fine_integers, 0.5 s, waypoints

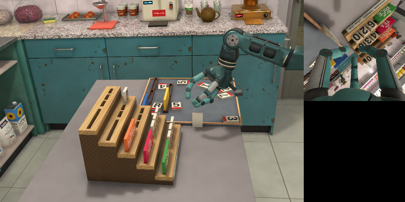R 431 76 114, 59 56 -58, 36 47 81, 29, tips 0 -23 152, 20 11 153, -20 11 153. Base. Camera 179 1066 644, 34 -82 -46, -93 -35 -6
43062,7585,11402,8796,23251,11459,2897,0,-2279,15237,1976,1141,15272,-1969,1137,15252,0,0,0

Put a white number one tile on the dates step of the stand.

43383,7104,10328,20808,16935,10216,2963,0,-2283,15250,2052,1154,15292,-2020,1151,15306,5,0,3
